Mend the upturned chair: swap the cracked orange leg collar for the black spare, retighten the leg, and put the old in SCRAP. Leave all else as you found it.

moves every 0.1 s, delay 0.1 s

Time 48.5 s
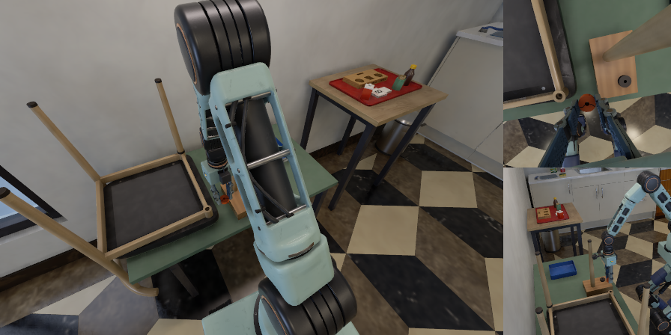C547 R472663368500600500588500548034e488522318

R508502502500519500500
R508501502500518500500
R508501502500518500500
R507502502500519500500
R507502502500519500500
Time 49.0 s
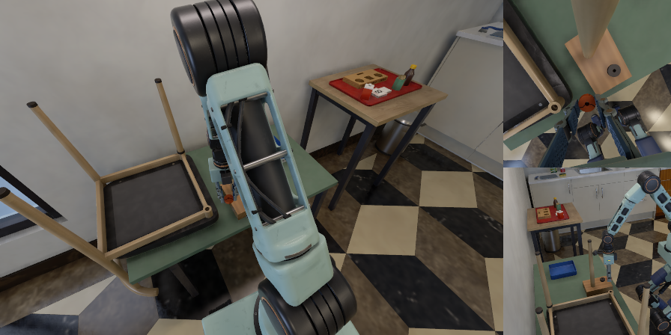C547 R476664369500600500599500514034e487523319

R507502502500518500500
R507502502500519499500
R506502502500519499500e492503499
R506502502500518500500e493503500
R506503502500518500500
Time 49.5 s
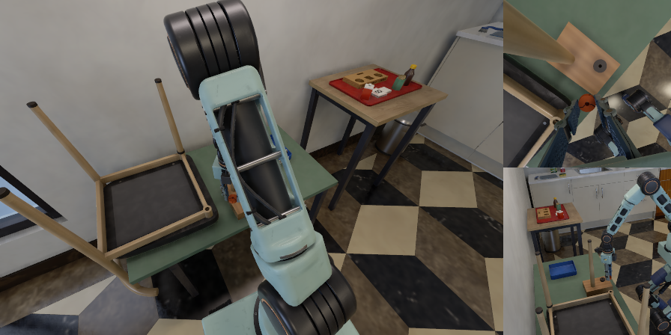C547 R479665370500600500598500478034e485524319

R506503502500519500500
R505502502500519500500
R506504501500518500500
R509510502500515500500
R513518503501512499500
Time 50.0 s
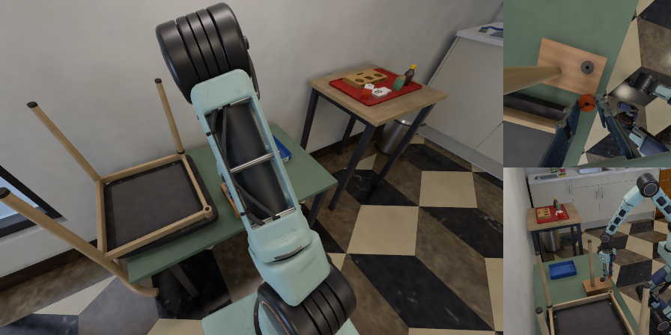C547 R483667371500600500584500446034e483527321

R510525503501506500500
R505529501
R502523501500500500500
R501515501
R500507500
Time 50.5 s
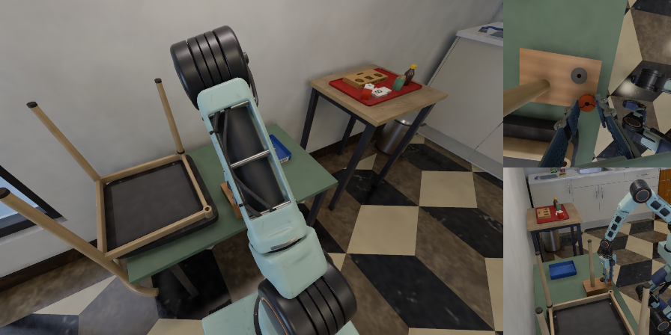C547 R487680372500600500580500439034e483534329

hold
hold
hold
hold
R500499501500500500522
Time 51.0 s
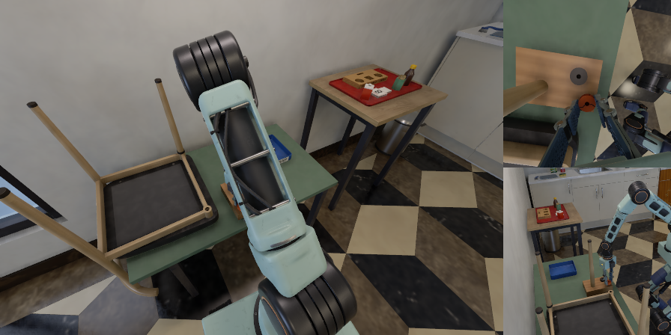C547 R487681372500600500580500439034e483534329

hold
R500500500
hold
hold
hold
R503498504
